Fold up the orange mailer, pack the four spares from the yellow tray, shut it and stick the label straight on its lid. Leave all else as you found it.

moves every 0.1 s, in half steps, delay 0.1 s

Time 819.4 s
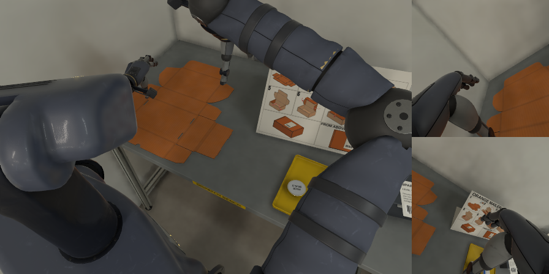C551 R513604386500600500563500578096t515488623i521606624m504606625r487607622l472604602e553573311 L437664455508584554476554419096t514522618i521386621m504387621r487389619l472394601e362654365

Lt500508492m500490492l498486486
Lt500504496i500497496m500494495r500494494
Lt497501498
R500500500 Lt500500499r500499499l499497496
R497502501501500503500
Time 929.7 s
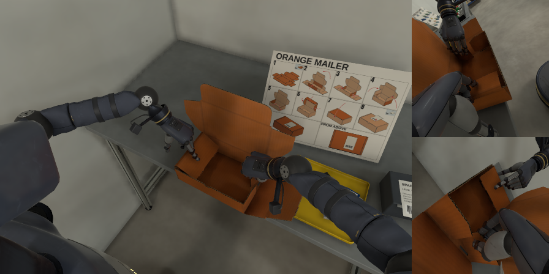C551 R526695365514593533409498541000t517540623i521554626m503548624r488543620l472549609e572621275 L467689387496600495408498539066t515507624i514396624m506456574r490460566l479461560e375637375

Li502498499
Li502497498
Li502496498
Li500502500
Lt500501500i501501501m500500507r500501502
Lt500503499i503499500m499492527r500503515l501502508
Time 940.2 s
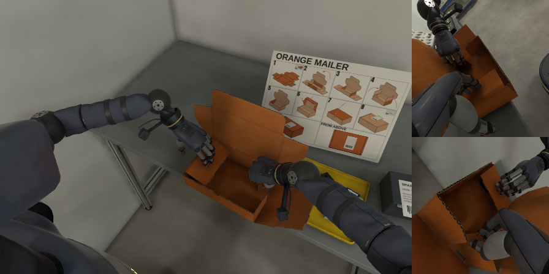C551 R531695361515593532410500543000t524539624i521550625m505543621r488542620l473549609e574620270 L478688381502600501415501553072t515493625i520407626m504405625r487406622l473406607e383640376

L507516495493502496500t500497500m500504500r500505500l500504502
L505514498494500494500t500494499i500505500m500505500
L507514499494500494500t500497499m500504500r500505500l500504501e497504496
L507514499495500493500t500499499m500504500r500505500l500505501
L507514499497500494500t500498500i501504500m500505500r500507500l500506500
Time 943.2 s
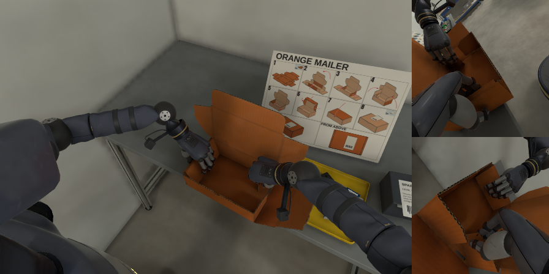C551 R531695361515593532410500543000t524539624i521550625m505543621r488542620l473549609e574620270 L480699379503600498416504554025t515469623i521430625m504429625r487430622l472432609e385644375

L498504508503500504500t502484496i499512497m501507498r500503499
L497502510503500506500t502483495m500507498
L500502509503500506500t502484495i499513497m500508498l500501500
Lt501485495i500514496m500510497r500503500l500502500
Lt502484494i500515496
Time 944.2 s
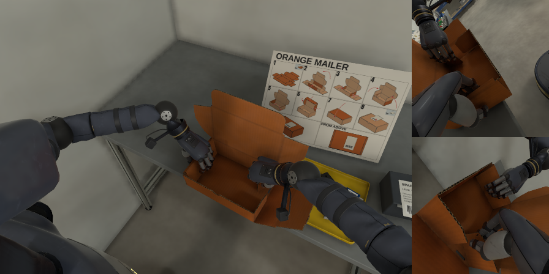C551 R531695361515593532410500543000t524539624i521550625m505543621r488542620l473549609e574620270 L479699379499600500416499555015t516464622i521434625m504433625r487434621l472435609e386644375

Lt503476490i500519494m501512496r501504499l500502500
L502500505499498497500t503475489i499519493m500512495l500502500
L502500505494498490500t503474488i498519493m500513495
L501500507488500484500t503473488i498520493l501503499
L502500505496500495500
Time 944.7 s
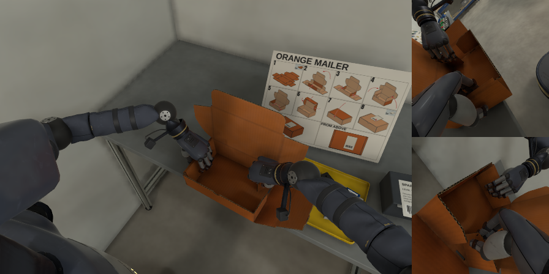C551 R531695361515593532410500543000t524539624i521550625m505543621r488542620l473549609e574620270 L479699380502600499416502554013t516463622i521436625m504435625r488435621l472437610e385644375

L505502503509500512500
L509504500515500522500
L509506500516498525500
L509508500515498527500e537478516
L508510502515500527500
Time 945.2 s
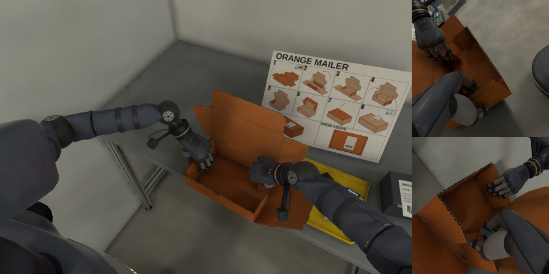C551 R531695361515593532410500543000t524539624i521550625m505543621r488542620l473549609e574620270 L479699379493600505416491554011t516463623i520437625m504437625r488437620l473439609e388642376

L508510502517500528500
L508512502517500528500t503471486i501515494m500509496r500501500
L506514501517500528500
L505514503517500528500
L505512503512498520500t502470486i499512496m500507498r500501500
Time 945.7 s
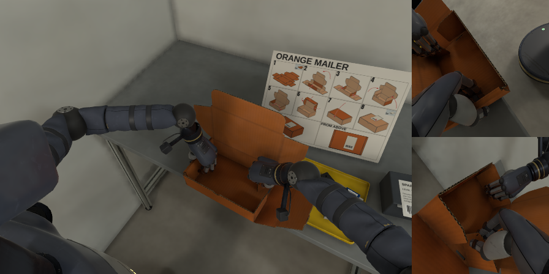C551 R531695361516593532410500543000t524539624i521550625m505543621r488542620l473549609e574620270 L480699379471594519421465551010t516465624i521440624m504439623r488438620l473440609e399638379

hold
hold
hold
hold
L504510502496500498500
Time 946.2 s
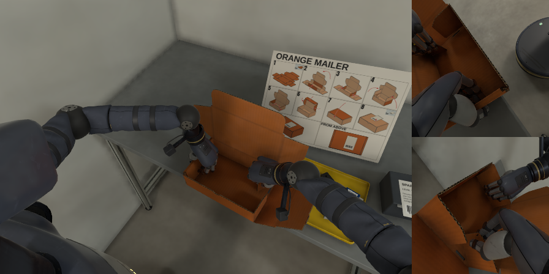C551 R531695361516593532410500543000t524539624i521550625m505543621r488542620l473549609e574620270 L479699380467592521423461550011t516465623i521440624m504437623r488439620l473440609e401637379

L500508504489500487500
L497506505486500481500
L497506505483500477500
L499504506482500474500
L499504506481500472500
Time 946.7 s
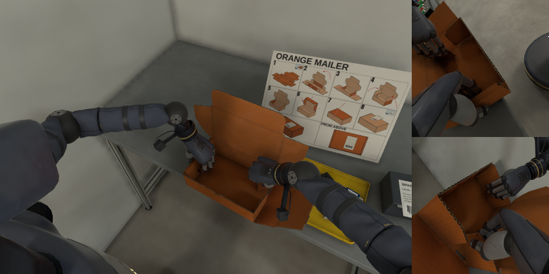C551 R531695361515593532410500543000t524539624i521550625m505543621r488542620l473549609e574620270 L479699380487599508417485554009t516463623i521439624m504438624r488438620l473440609e391641377

L497502505480500471500t501473487i499514495r500502500
L498502504480500471500e463518484
L500500504481500469500t501475488i500516494m501509496r500504499
L502500505483500472500
L505500503495500493500
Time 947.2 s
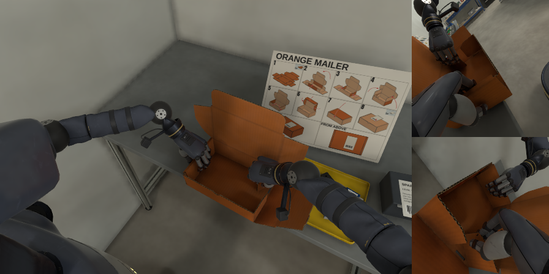C551 R531695361515593532410500543000t524539624i521550625m505543621r488542620l473549609e574620270 L478699380511599492417514554007t516461622i521439625m504438625r488438621l473438609e383645374

L509500500508498514500t501477489r500505498
L513502498516498525500
L513504498517500528500
L511506497517500528500
L510506499519500528500
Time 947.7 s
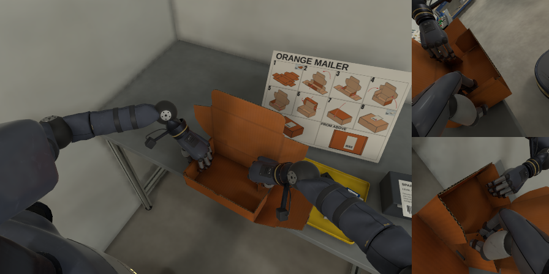C551 R531695361515593532410500543000t524539624i521550625m505543621r488542620l473549609e574620270 L479699380497600502416496554008t516462622i522440625m504439624r488439620l473439609e386643375

L510508499519500528500
L510510499518500530500t501474488i498513495m500506498e547478514
L510512499518500530500
L509514500518500530500t502471486i499511495r500501500
L508514502518500530500
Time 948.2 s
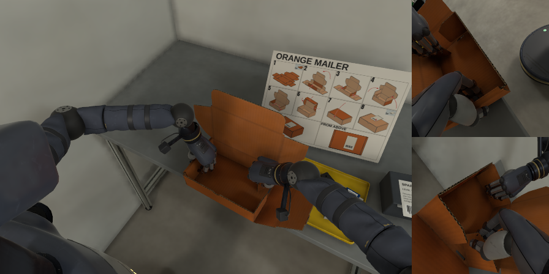C551 R531695361516593532410500543000t524539624i521550625m505543621r488542620l473549609e574620270 L480699379472594518421467551009t516465624i520442623m504440623r488442619l473440609e397638379

L506514501518500530500t502471486i500510496
L506514501513500523500
Lt500472488m500508497
L507512499
hold
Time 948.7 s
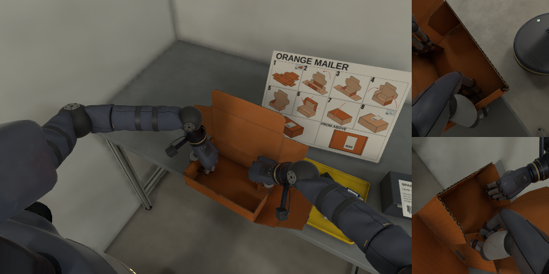C551 R531695361516593532410500543000t524539624i521550625m505543621r488542620l473549609e574620270 L479700380464590524424457549011t516464622i521440623m504438624r487440620l473440609e403636379

hold
L506510501500500504500
L504508502493500492500
L503506504488500484500
L500504504484500480500i499510497r501503499
L499504506483500477500
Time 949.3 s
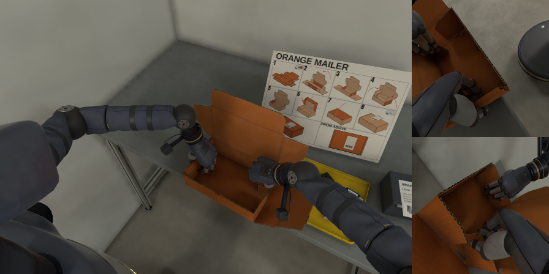C551 R531695361515593532410500543000t524539624i521550625m505543621r488542620l473549609e574620270 L479700380473595518421468551008t515464623i521441623m504440623r488441620l473440609e397638379

R502530496 L499504506482500474500t501472487i499512496m501507498
R500524496 L499502506481500472500i499513496
R500520496 L498502508482500474500t501473488i499514495m501508497
R496518507497498501500 L497502514489498483500t501474488r500505498
R492518518497496501500 L496502520t501476489i500515494m500509496e488496498
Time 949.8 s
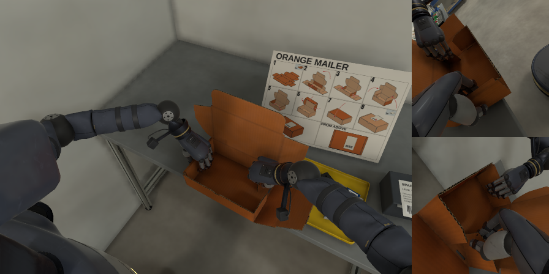C551 R531695361515594532410500543000t524539624i521550625m505543621r488542620l473549609e574620270 L479699380496600502416496555006t515461622i520440625m504439625r488439621l473440609e386643376

R490520526 L491502525498496499500
R489520528497496501500 L487502527
R487518527497494501500 L489504524500496500500
R490518526 L489502524500496500500
R492518527500496500500 L488502525500494500500
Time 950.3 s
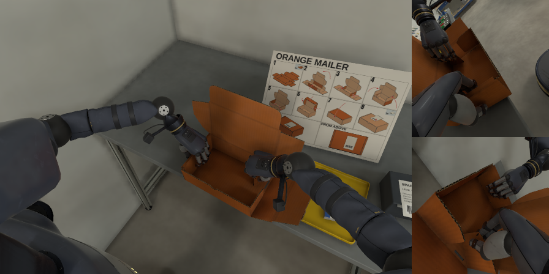C551 R528695367514594531408501540000t525539623i521551626m505543621r488542620l473549609e572622276 L476699385499600500415500553006t515460622i521440625m504439625r488439621l473439609e384642376

R493520530500496500500t495531484 L490504526
R495520522 L495504518
hold
R503520499
R503520499 Lt502477490r501507497
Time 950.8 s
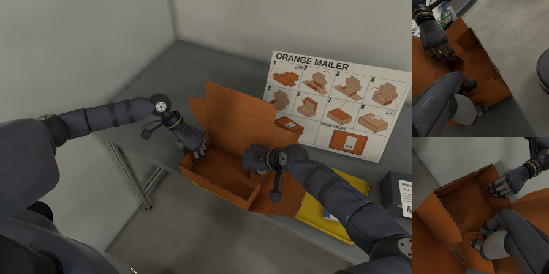C551 R527695372514594531408501539000t525540623i521551626m505542621r488542620l473549609e569623281 L474699389500600500414500551006t515460622i521440625m504439625r488438621l473438609e384642376

hold
hold
L504504505494500503500
Rt497524489i498484493 L506504506486502508500
Rt498509497i500494498 L508504507484504509500
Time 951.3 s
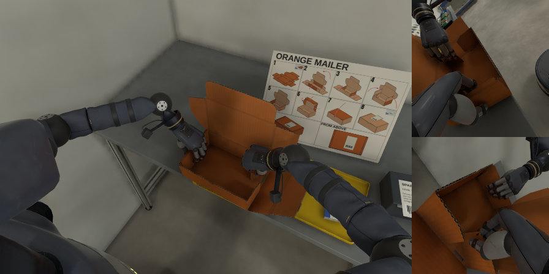C551 R527695372514594532408501539000t525540623i521551626m505543621r488542620l473549609e569623281 L474699389498600497414499552006t515461622i521440625m504439625r488439621l473439609e384642376

Rt499500500i498501500m500501500r500501500l500501500 L508504507484504509500
Rt497500499i496503500m500503500r500502500l500502500 L506504506488502505500
Rt498498500i499504500m500505501r499504500l500504500
Rt499497500i500505500m500505501r499505500l499505500
Rt494490501i500511500m500513503r499516501l499515501
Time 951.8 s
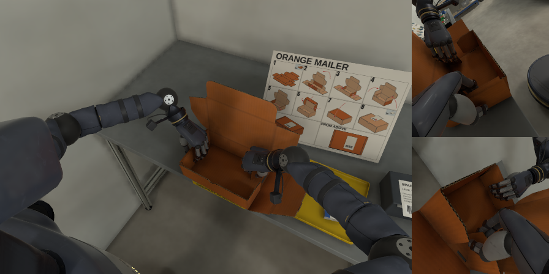C551 R527698372514594531408501538000t526537623i522554626m505546621r488545620l473551609e569624281 L475699390493599488416500554006t515461623i521440624m504440624r488440620l473439609e391642377

Rt491490501i499511500m500514503r500513501l500513500
Rt492493501i499506500m499513503l500509500
Rt495498500m499508502r500508501l500504500
Rt497497500i500502500m499507501r500509501l500505500
Rt498496500i500504500m500507501r500509501l500506500
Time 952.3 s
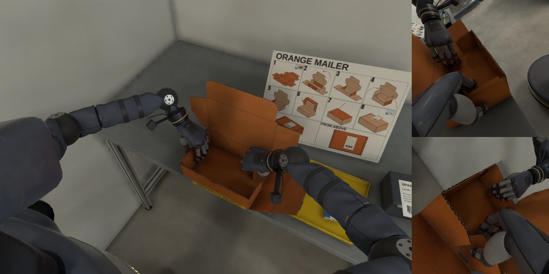C551 R527698372513594531408501538021t517527624i521564626m504563625r487561621l472566609e569624281 L475699390493599488416500554006t515461623i521440624m504440624r488440620l473440609e391642377

Rm500505500 Lt503476489r500504498
hold
R502496501
R502472501
R499444502
